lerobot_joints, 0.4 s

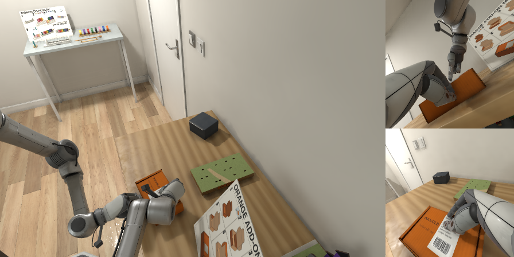R joints 34 38 -53 102 51 -37 55, 616 -23 83, -20 65 -74, 96 29 -1, 2, tips 17 41 134, 16 72 138, 7 47 80, -11 43 71. L joints 29 15 -92 84 -60 -94 112, 513 -32 41, 81 5 -59, -59 -4 -81, 0, tips 16 -38 135, 19 -51 132, 7 -47 80, -11 -43 71. Torso joints 851. Base. Camera 497 -608 908, 30 69 -66, 90 -43 -4
{"right_j1.pos": 34.1, "right_j2.pos": 37.5, "right_j3.pos": -53.4, "right_j4.pos": 101.7, "right_j5.pos": 50.7, "right_j6.pos": -36.8, "right_j7.pos": 55.4, "right_grip.pos": 2, "right_thumb_x.pos": 16.9, "right_thumb_y.pos": 40.7, "right_thumb_z.pos": 134.1, "right_index_x.pos": 15.5, "right_index_y.pos": 71.5, "right_index_z.pos": 137.6, "right_middle_x.pos": 7.0, "right_middle_y.pos": 47.1, "right_middle_z.pos": 80.2, "right_ring_x.pos": -10.7, "right_ring_y.pos": 43.4, "right_ring_z.pos": 71.0, "left_j1.pos": 29.5, "left_j2.pos": 14.9, "left_j3.pos": -92.3, "left_j4.pos": 84.1, "left_j5.pos": -60.0, "left_j6.pos": -93.9, "left_j7.pos": 111.5, "left_grip.pos": 0, "left_thumb_x.pos": 16.4, "left_thumb_y.pos": -37.9, "left_thumb_z.pos": 135.2, "left_index_x.pos": 19.1, "left_index_y.pos": -51.0, "left_index_z.pos": 132.4, "left_middle_x.pos": 6.6, "left_middle_y.pos": -47.2, "left_middle_z.pos": 80.1, "left_ring_x.pos": -10.8, "left_ring_y.pos": -43.4, "left_ring_z.pos": 71.2, "t1.pos": 851.2, "forward.pos": 0.0, "left.pos": 0.0, "turn_left.pos": 0.0}

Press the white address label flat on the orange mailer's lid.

{"right_j1.pos": 37.8, "right_j2.pos": 38.0, "right_j3.pos": -54.7, "right_j4.pos": 96.2, "right_j5.pos": 59.6, "right_j6.pos": -36.5, "right_j7.pos": 50.8, "right_grip.pos": 0, "right_thumb_x.pos": 16.5, "right_thumb_y.pos": 40.9, "right_thumb_z.pos": 134.1, "right_index_x.pos": 21.2, "right_index_y.pos": 40.5, "right_index_z.pos": 126.2, "right_middle_x.pos": 6.9, "right_middle_y.pos": 47.1, "right_middle_z.pos": 79.8, "right_ring_x.pos": -10.7, "right_ring_y.pos": 43.4, "right_ring_z.pos": 71.1, "left_j1.pos": 29.7, "left_j2.pos": 15.1, "left_j3.pos": -92.0, "left_j4.pos": 83.6, "left_j5.pos": -59.8, "left_j6.pos": -93.7, "left_j7.pos": 111.8, "left_grip.pos": 6, "left_thumb_x.pos": 16.3, "left_thumb_y.pos": -40.5, "left_thumb_z.pos": 134.6, "left_index_x.pos": 14.5, "left_index_y.pos": -74.3, "left_index_z.pos": 138.2, "left_middle_x.pos": 6.6, "left_middle_y.pos": -47.2, "left_middle_z.pos": 80.1, "left_ring_x.pos": -10.8, "left_ring_y.pos": -43.4, "left_ring_z.pos": 71.5, "t1.pos": 851.2, "forward.pos": 0.1, "left.pos": 0.0, "turn_left.pos": 0.0}
